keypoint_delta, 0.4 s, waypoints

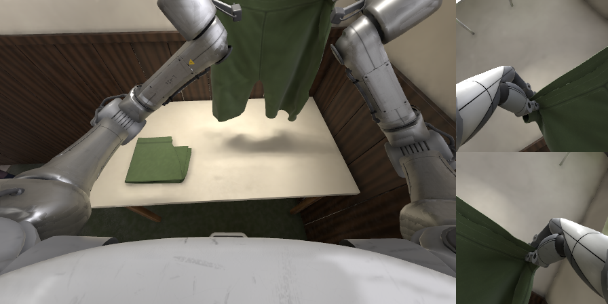R 266 131 588, -6 57 82, -4 -82 57, 0, tips 17 42 135, 26 54 136, 7 54 136, -11 52 131. L -34 128 589, 8 57 81, -5 82 -57, 0, tips 17 -41 135, 26 -53 135, 9 -55 137, -11 -51 132. Base. Camera 762, 0 84 54, 100 0 0

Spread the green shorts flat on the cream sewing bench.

R501503517499499500499499500t506541478i493476488m499487493r500501500 L500506518499498502499498501t505460480i493522489m496515492r500500500 B500500500
